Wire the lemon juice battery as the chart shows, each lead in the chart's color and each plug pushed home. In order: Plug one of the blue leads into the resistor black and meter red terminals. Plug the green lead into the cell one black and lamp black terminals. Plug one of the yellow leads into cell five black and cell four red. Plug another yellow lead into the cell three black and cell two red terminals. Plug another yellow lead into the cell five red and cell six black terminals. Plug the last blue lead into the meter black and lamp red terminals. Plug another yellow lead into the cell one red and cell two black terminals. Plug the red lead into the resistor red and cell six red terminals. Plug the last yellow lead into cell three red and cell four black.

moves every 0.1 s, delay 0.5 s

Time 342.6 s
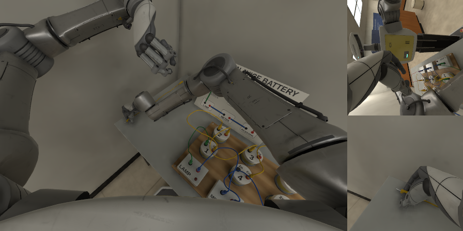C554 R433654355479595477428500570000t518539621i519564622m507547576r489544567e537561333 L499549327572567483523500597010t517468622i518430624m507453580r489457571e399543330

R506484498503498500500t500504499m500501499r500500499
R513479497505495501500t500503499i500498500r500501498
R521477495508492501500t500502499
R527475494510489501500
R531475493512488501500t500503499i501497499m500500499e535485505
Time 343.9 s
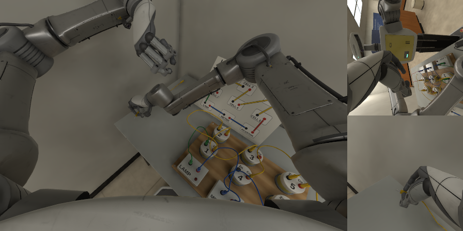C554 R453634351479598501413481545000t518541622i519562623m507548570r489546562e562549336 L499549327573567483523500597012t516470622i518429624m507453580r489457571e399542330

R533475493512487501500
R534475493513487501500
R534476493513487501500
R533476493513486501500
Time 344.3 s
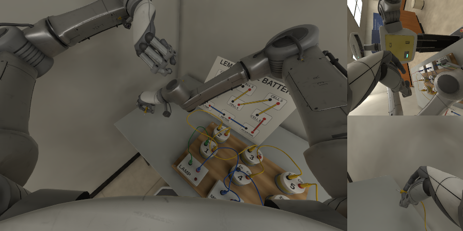C554 R467623349477596516406474523000t518541622i519562623m507549568r489547561e579543334 L499549327573567483523500597012t516470622i518429624m507453580r489457571e399542330

R533476493513486500500 L501503501501500500500
R533476494513487500500 L501510504502500500500
R533476494513487501500 L502518508504499500500
R533477494512487501500 L503524512505499499500
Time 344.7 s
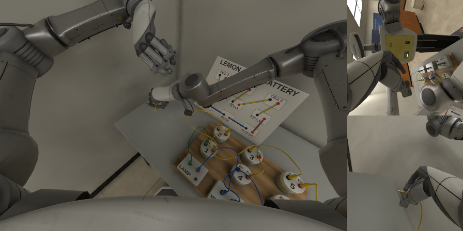C554 R481612347471591529405470500000t518541622i519562623m507549568r489547561e596539328 L499549327573567483523500597012t516470622i518429624m507453580r489457571e399542330

R534477494512487500500t500507497r500500499 L503528515506499499500
R534476494513487500500 L502530515507498499500
R533476494513487501500e532511468 L502530515507498499500
R532476494513487501500t500507497 L502529515507499499500
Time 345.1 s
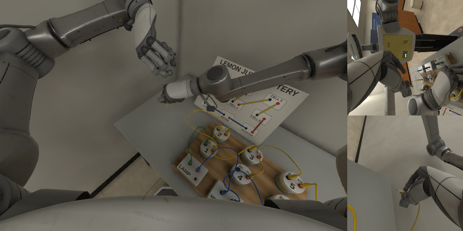C554 R494602345463584541408471475000t518541622i519562623m507549568r489547561e613536319 L499552329573567484523498597012t516470622i518429624m507453580r489457571e399543331

R532477495512487501500t500507497 L503530515507499499500
R531478495512487501500t500507497 L503530515507498499500
R528480496511489501500t500507497 L502530515507498499500
R525481496510490501500t500507497 L501530515507498499500
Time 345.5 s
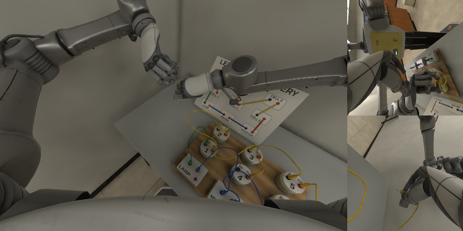C554 R508591343454574548415477453000t518541622i519562623m507549568r489547560e628536306 L501565336574567492521489597012t516470622i518429624m507453580r489457571e399548330

R523482497509490500500t500507497 L502529515507498499500
R521483497509491500500t500507497 L502529515507498500500
R517484497507493501500t500507497 L502529515507499500500
R513485498505495501500t500507497 L502529514506499499500
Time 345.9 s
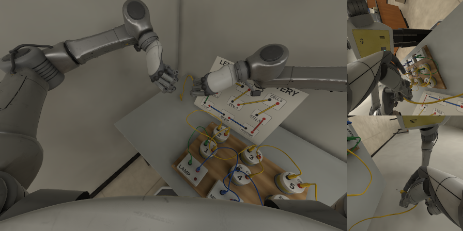C554 R521581341443564552425487435000t518541622i519562623m507549568r489547560e639539292 L502578343575566499519480596012t516470622i518429624m507453580r489457571e399554330

R509485499504496500500t500507497 L502527513506499499500
R505485499503497500500t500505498i501496499 L501525513506498499500
R503486498502498500500t500503499i500498500m500500501r500499501 L501525513506498499500
R501487498t500503499m500499502r500499503 L501525512506499499500
